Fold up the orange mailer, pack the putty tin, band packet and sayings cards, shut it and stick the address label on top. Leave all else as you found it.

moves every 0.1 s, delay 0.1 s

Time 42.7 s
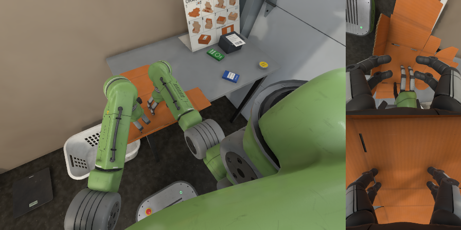C560 R488671364496600508410500456107t518437647i518560648m482564647r482437647e526612290 L459648334500598519423488563046t518531631i518469630m482469631r482531630e453609248

R511494483515500507500i500504499e513507476 L475494505494471479500e483491516
R510499484516500508500 L475496506494470480500e482493514
R509504486517500509500i500503499 L474498508494470480500
R507508489516500508500t500500499 L474499511495470480500
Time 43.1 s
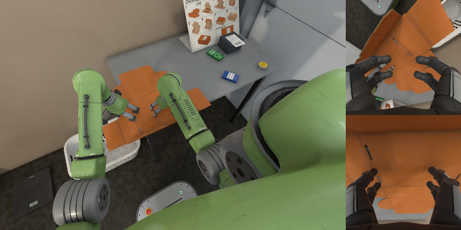C559 R492670359485594529410500456111t518436647i518563647m482564647r482437647e535617272 L449646338522596515405518525046t518531631i518469630m482469631r482531630e445605255

R504509493514500507500 L474500515496470481500
R502510495510500505500 L473506522497470483500
R502509497506500503500 L474510529498470485500
R501512497503500501500 L476515535499472489500
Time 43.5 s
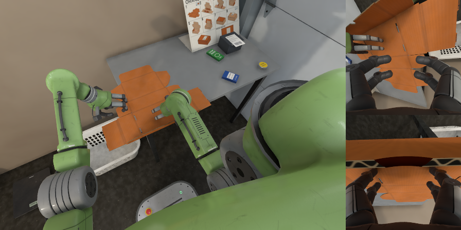C559 R492672359478587543410499455112t518436646i518564647m482564647r482437647e540620262 L438648348538590523411543482046t518531631i518469630m482469631r482531630e437603261

R501515498502500500500 L478519539501474492500
R501516498 L479520542501475493500
Rt501500501 L479521543501475494500
L479521543501475494500
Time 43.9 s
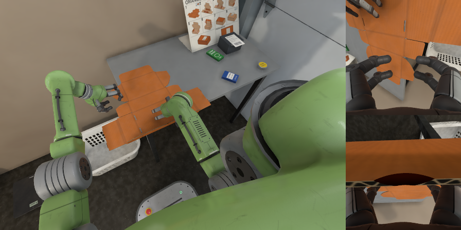C559 R492672359477586546410499456112t518436646i518564646m482564647r482437647e540620262 L430654363539585534427551455046t518531631i518469630m482469631r482531630e433604269

L480521542502476494500
Rt501501501 L480520542502476494500
L482518539501477495500
L489512526501485497500
